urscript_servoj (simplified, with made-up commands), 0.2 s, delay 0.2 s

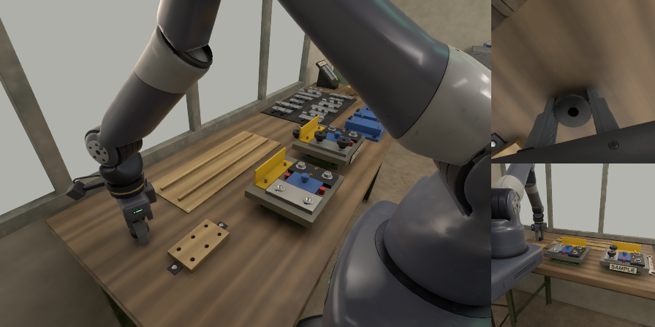R joints -18 64 72 1 44 -53, 560 169 6, 0 1 -100, 95 -32 0, 37. Torso joints 535. Base. Camera 157 352 438, 48 -69 -54, -81 -58 2
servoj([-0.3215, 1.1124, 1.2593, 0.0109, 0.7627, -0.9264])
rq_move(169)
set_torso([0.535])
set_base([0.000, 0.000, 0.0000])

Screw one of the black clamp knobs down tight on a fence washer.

servoj([-0.3048, 1.0155, 1.3520, 0.0107, 0.7711, -1.0128])
rq_move(255)
set_base([0.000, 0.000, 0.0001])
